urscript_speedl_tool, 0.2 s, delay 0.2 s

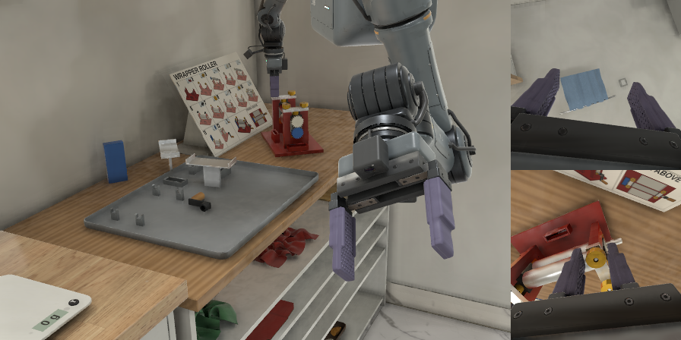R 46 489 2040, -1 100 -1, 0 1 100, 33. L 120 291 524, -11 54 -84, 81 -44 -39, 94. Base. Camera 1499, -1 35 94, 100 4 0

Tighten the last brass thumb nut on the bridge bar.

speedl(in_tool([0.000, 0.000, 0.000, 0.00, 0.00, 0.00]), a=5) # right
rq_move(255) # right
speedl(in_tool([0.000, 0.000, 0.000, 0.00, 0.00, 0.00]), a=5) # left
rq_move(0) # left
set_base([0.000, 0.000, 0.00])
